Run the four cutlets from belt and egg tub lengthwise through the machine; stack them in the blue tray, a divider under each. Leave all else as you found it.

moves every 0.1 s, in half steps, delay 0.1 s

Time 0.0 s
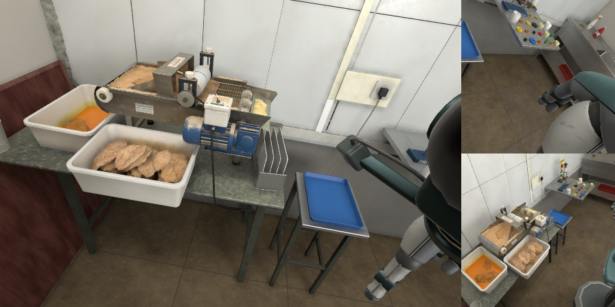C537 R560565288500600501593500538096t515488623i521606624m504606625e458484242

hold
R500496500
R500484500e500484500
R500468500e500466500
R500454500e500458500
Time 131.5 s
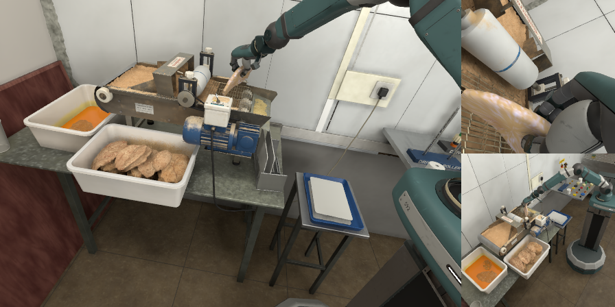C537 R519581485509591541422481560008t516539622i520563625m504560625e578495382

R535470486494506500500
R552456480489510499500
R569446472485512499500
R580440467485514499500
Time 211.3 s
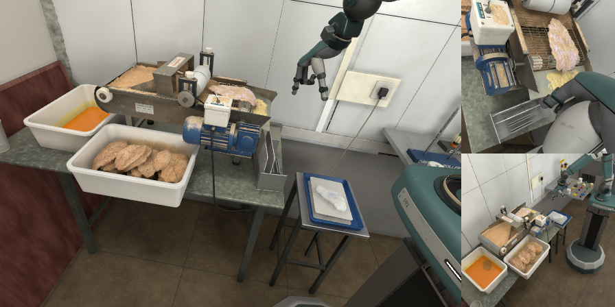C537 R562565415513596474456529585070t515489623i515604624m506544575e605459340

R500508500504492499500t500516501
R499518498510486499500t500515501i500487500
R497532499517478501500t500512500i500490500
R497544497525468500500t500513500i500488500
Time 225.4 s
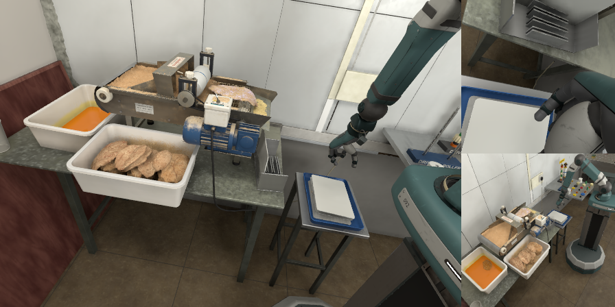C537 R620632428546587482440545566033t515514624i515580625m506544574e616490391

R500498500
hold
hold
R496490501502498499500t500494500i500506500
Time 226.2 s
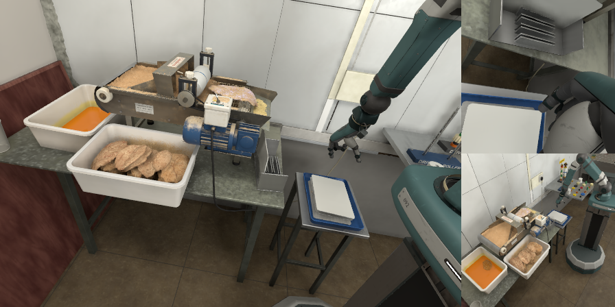C537 R617624428545588485440542568063t515494625i515600625m506544574e614485386

R449392511513490502500
R436390517514490504500
R425396523514488504500
R415406529515486506500
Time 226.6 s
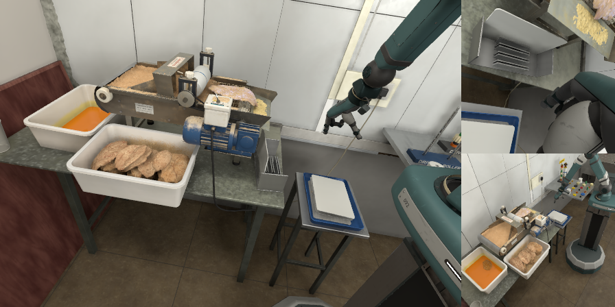C537 R605601432544590497435534568069t515490624i515604624m506544574e610471370

R406418534515486506500
R398434541513488508500
R390446548513488508500
R384458550514488510500
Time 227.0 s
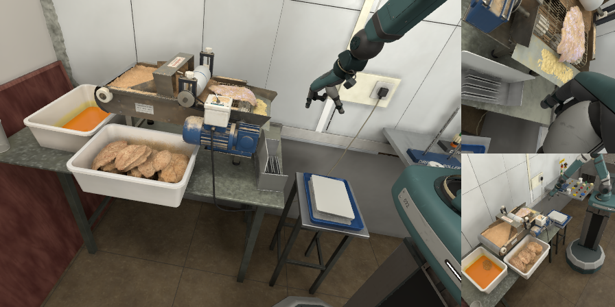C537 R585584441539591511427523564069t515489623i515604624m506544574e605466360

R382468550512488511500
R382472550512490511500
R386472549512492511500
R399476545510494511500
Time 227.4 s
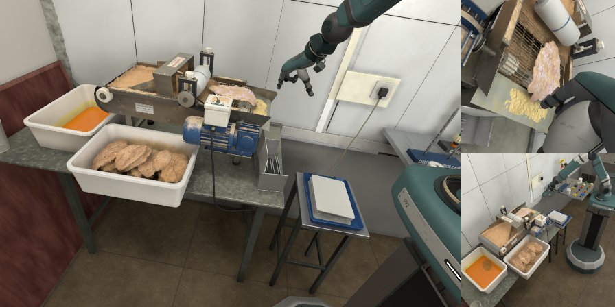C537 R560577452531592522420512559069t515489623i515604624m506544574e598468362

R417482536510494509500
R443488524506496506500
R465492514504498505500
R483496506
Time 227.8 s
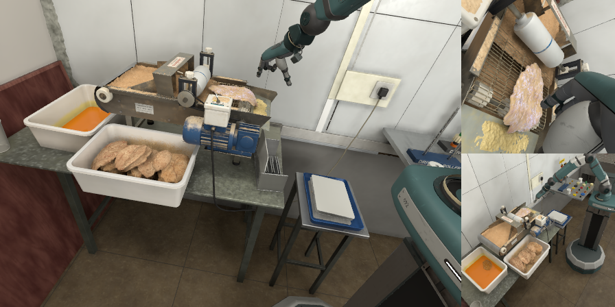C537 R544573460525593528418505557069t515489623i515604624m506544574e592472366

hold
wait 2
Rm500500501
Ri502501500m499501512
Rt501499500i504501500m498511533
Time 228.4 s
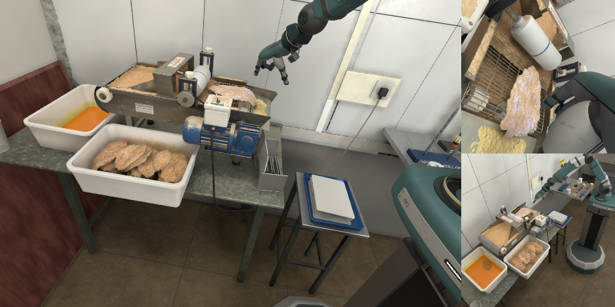C537 R543573460524593529418504557069t515489624i515604624m506544574e591473367

Rt501498500i505502500m498541547
Ri504502500m499554538
Rt500499500m500545517
Rm500525501
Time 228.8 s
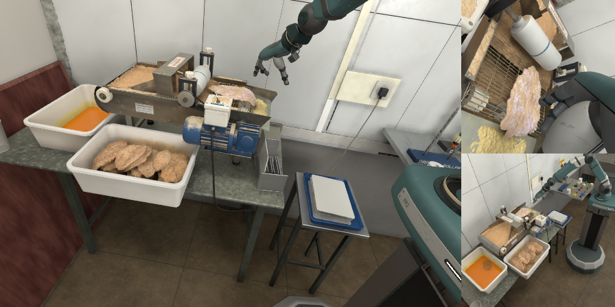C537 R543573460524593529418504557088t516488623i520605624m504578623e591473367

Rm500513499
hold
R499504503t500502501i500499500m500501500
R495510510503500501500m500499500
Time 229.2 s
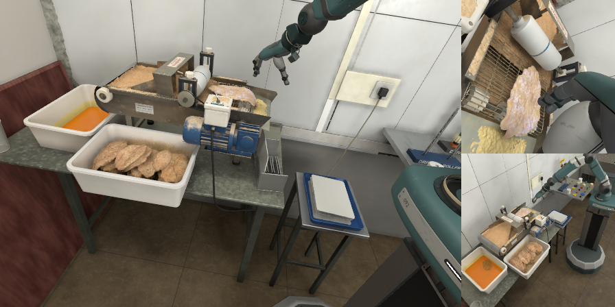C537 R543573460524593529418504557096t515488623i521604625m504605626e591473367

R488522521510500505500
R482536534515500508500
R476552546518500511500
R469566559523500513500
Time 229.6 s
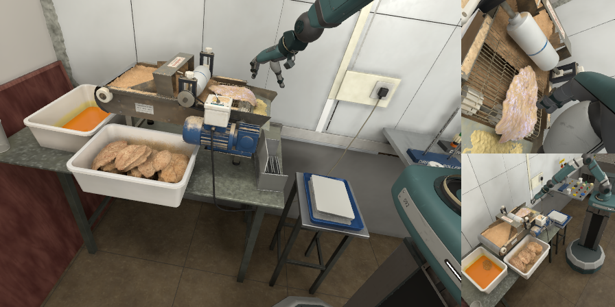C537 R541578464521592534418498557096t516490624i521599626m504604625e589476371

R467572564528500514500
R467572564529500516500
R472568554526500514500
R479560537523500511500
